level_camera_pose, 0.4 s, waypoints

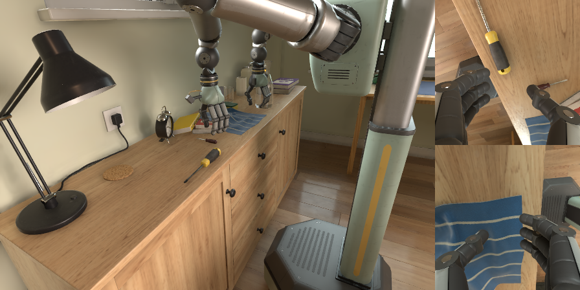R 182 368 1250, -1 100 -1, 86 0 -51, 48, tips 0 -39 145, 23 27 146, 0 27 146, -23 27 146. L -36 325 846, 1 100 -1, -58 1 81, 56, tips 0 39 145, 23 -35 147, 0 -35 147, -23 -35 147. Base. Camera 667, -2 43 90, 100 6 0
R545592562499600499586500449048t500500500i500500500m500500500r500500500 L491581462501600499442501581056t500500500i500500500m500500500r500500500 B500500500

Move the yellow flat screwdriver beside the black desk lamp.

R546592562499600500586501449030t500511499i500496499m500496499r500496499 L489588452501600499420501560048t500496500i500502500m500502500r500502500
